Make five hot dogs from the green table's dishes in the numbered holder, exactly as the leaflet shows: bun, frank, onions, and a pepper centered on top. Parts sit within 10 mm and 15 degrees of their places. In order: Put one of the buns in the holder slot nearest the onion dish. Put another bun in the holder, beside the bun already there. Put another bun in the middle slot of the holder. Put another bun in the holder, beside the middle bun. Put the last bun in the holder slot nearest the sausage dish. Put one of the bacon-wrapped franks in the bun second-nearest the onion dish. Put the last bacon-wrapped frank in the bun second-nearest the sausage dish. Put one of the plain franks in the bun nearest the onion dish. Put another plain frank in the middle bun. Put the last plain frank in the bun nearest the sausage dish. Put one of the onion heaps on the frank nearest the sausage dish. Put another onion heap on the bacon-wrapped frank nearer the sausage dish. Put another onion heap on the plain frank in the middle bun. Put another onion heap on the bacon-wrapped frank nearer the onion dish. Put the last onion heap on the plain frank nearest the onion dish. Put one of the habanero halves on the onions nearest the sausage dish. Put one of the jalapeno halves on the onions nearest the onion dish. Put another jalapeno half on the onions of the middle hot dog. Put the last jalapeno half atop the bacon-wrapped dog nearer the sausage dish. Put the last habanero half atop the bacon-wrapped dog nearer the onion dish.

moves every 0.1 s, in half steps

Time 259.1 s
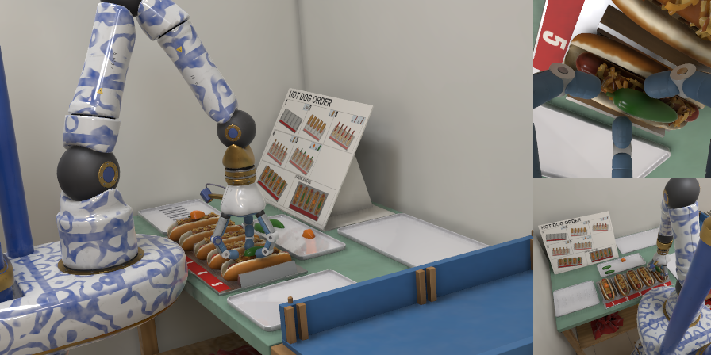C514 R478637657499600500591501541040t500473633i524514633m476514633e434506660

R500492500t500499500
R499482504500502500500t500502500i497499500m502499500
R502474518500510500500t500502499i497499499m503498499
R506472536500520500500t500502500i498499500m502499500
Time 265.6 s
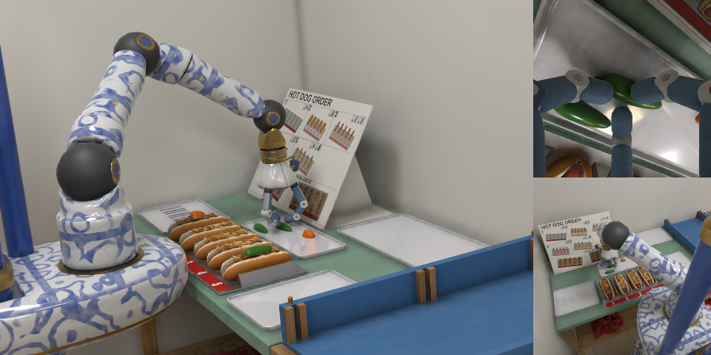C514 R494646731500600500548500412018t500483632i515508633m485508633e428540708

Rt500489501i507504500m493504500
Rt500490500
Rt500498500
Rt500502500m499501500
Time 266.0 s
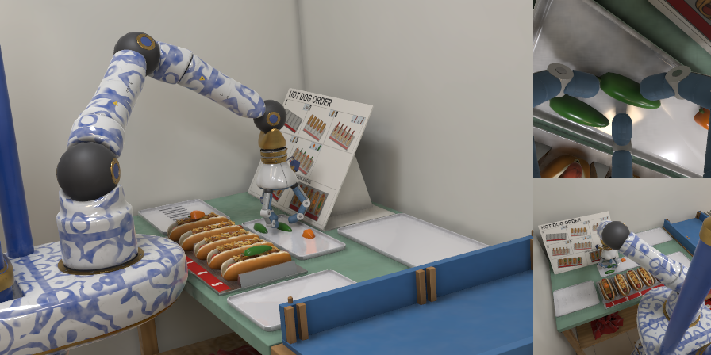C514 R494646730501600500548500412036t500472633i521512633m479512633e428540708

Rt500503500
hold
hold
R500494500
R500488500
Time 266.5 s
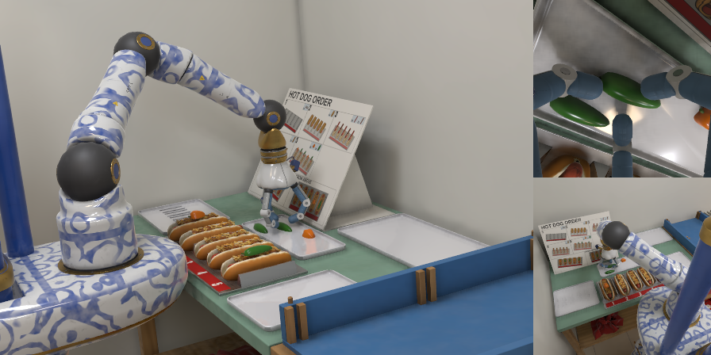C514 R494646730501600500548500412035t500474633i522512633m478513633e428540708

R500486498
R500486498
hold
hold
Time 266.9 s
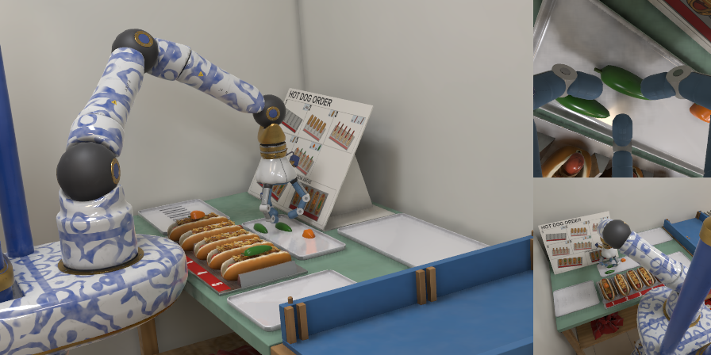C514 R494643730501600500548500412035t500474633i522512633m478513633e428538707

hold
R500500502t500497500i503502500m497501500
R501500504
R499504506500498500500
R497508507
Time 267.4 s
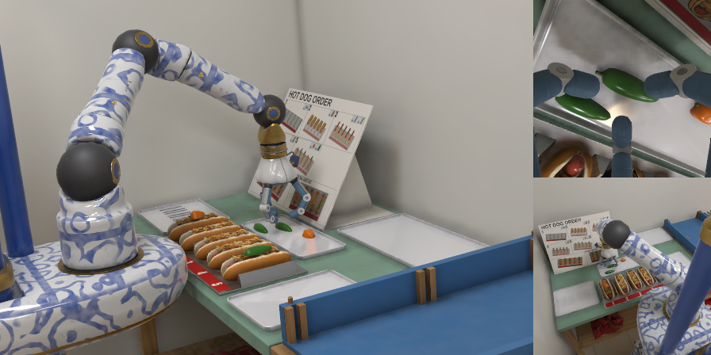C514 R494644731500600500549500413040t500472633i524514633m476514633e428539707

R499512506500498500500
R499516506
R501518504
R500518500
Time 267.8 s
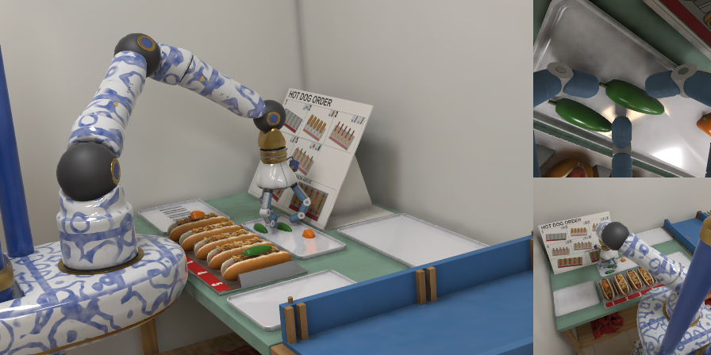C514 R494647732500600500549500413041t500471633i525514633m475514633e429541709

R500514500
R500508500
hold
hold
R498504498m500501500
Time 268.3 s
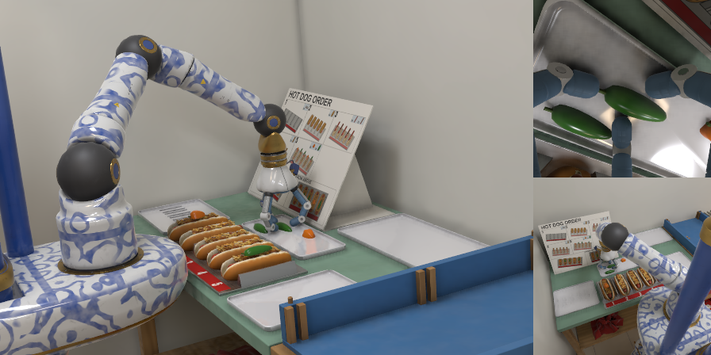C514 R494649732501600500549500413041t500472632i524514632m475514632e429542709

Rt500504500i498498500m502499500
R498504500t500506500i496497500m504498500
R498504500
Ri496498501m503498501
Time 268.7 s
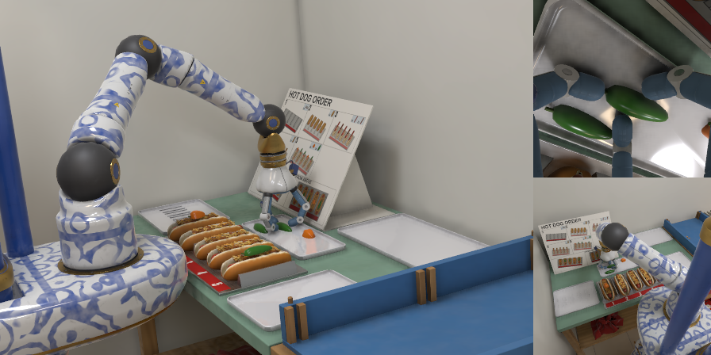C514 R494649732501600500549500413033t500477632i522513632m479513632e429542709

Rt500502501i496498501m503498501
Ri496498500m504498500
Rt500503500i496497500m504498500
Rt500503500i496497500m504498500
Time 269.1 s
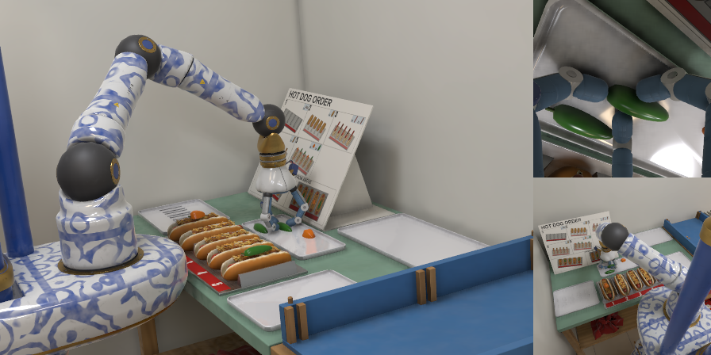C514 R493649732501600500549500413026t500479632i518511632m482511632e429542709

Ri500500501m499500500
Rt500500499i497498498m503498498
Rt500506496i489494493m511494493
Rt500511493i482490487m518490488
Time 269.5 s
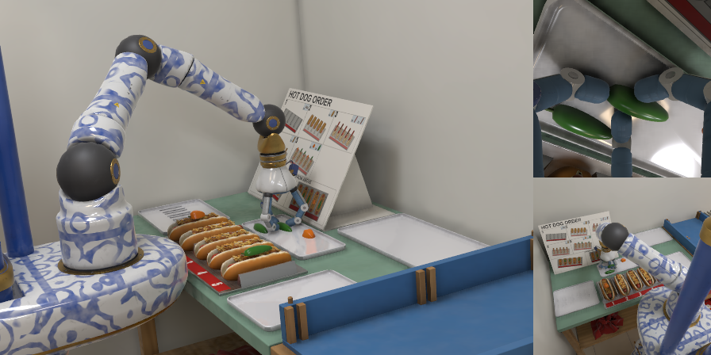C514 R494649732501600500549500413024t500480632i518509632m483509632e429542709

Rt500514491i480489485m520489485
Rt500513492i480490485m520491486
Rt500511494i482492488m517492488
hold
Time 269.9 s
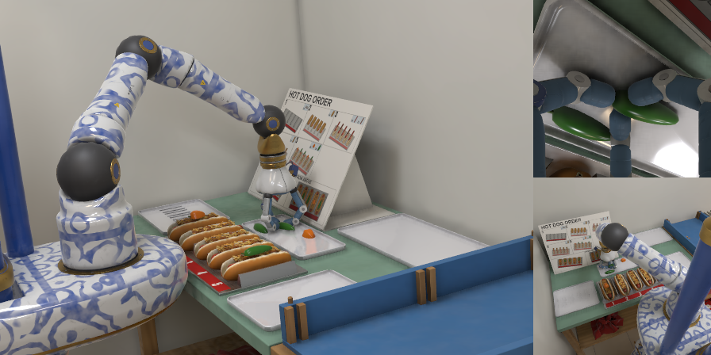C514 R493649732500600500549500413014t500485630i514506630m486506630e429542709

hold
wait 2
R500498500t500507495i486494491m513494491
R500492500498498502500t500504497i490496494m510496494
R502482498498492502500t500502498i492497496m508498496
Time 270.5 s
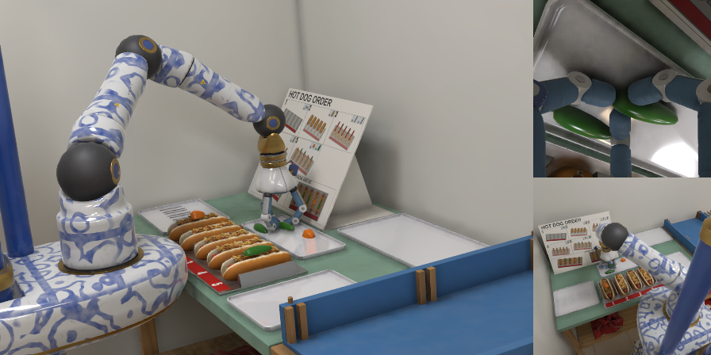C514 R493649732500600500550500413014t500485630i514506631m486506630e429542709

R503474495500486500500t500501499i494498497m506499497
R504470489500476500500t500500499i495499497m505500498
R507470484500464500500t500499500i495500498m504500499
R511480477498454502500i496500498m503501499e511482485
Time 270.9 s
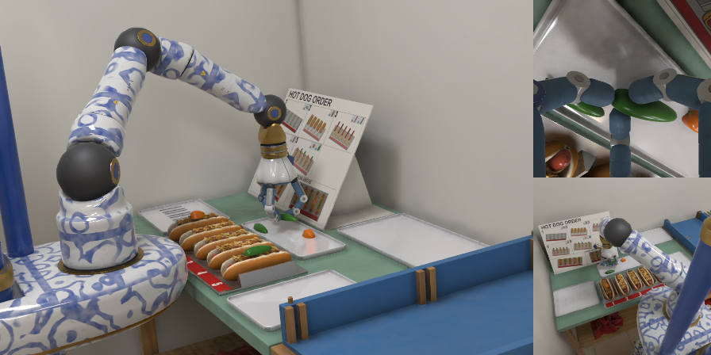C514 R494643730500600500565500424016t500484630i515506632m485506631e430537706

R514490472498446502500t500499501i497500499
R515498468500442500500t500499501m503501499
R517500465500442500500i497501499m503500499
R517500465500442500500m502500499
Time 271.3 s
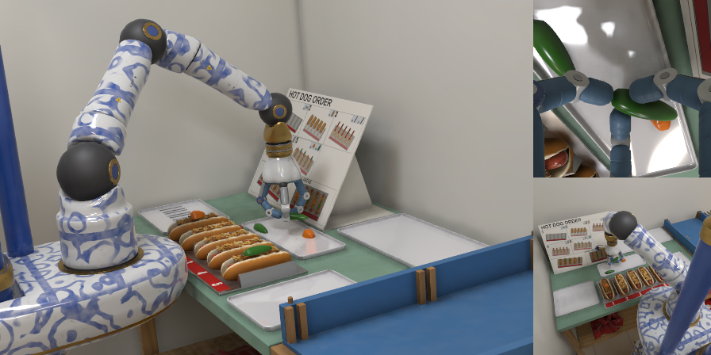C514 R497642725500600500588500452017t500483631i515507632m485507632e434533701

R515498466498442502500t500499500i497501499
R510492465498446502500
R503484467500452500500i498500499
R489472468500462500500
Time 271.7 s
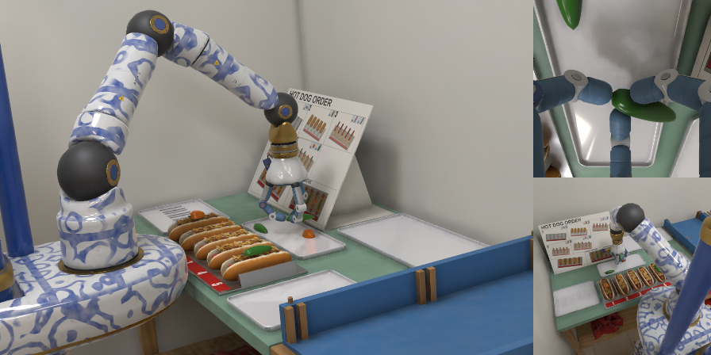C514 R500640716500600500600500496018t500482631i515508632m485507632e438528695

R472460467500470500500m502500499e476460468
R455458465500478500500
R440462462500482502500
R426472455498482502500
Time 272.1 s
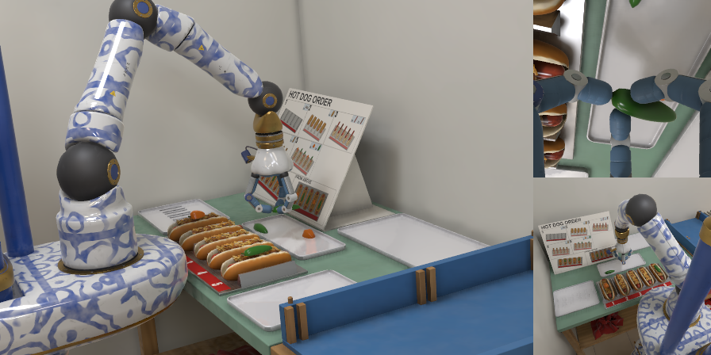C514 R491631709500600501599500515019t500482631i515508632m484507632e431518686

R417482451498482502500
R413486450498480502500
R414488448498480502500
R421492452498482502500
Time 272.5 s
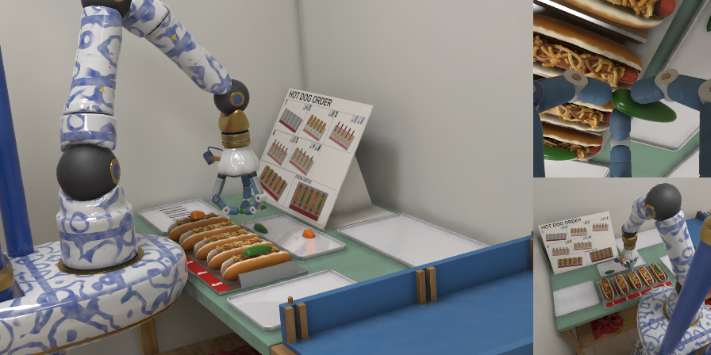C514 R473628698500600501595500530019t500482631i515508632m484507632e422507672

R433494460498484502500
R453494472498490500500
R469496482498494500500
R486498491
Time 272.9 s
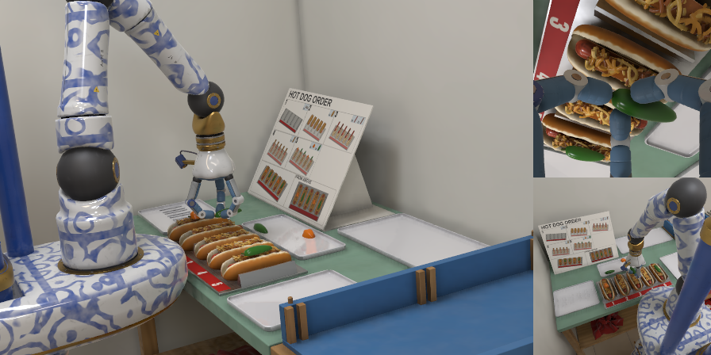C514 R463627692500600501592500538019t500482631i515508632m484507632e418503660

hold
R500500500
hold
hold
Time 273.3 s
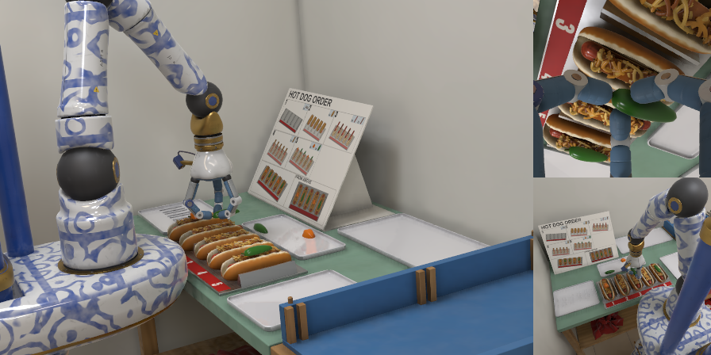C514 R461627691499600500592501539019t500482631i515508632m484507632e418503660

hold
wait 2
R500506498
R498514498500502500500
R498526498502504500500
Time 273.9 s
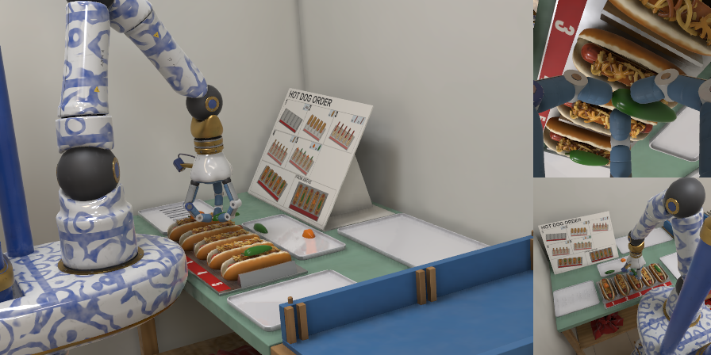C514 R461628691499600500592501538019t500482631i515508632m484507632e418503662

R496534499502506500500
R497534497
R498530498500502500500
R500522498500502500500e503510524
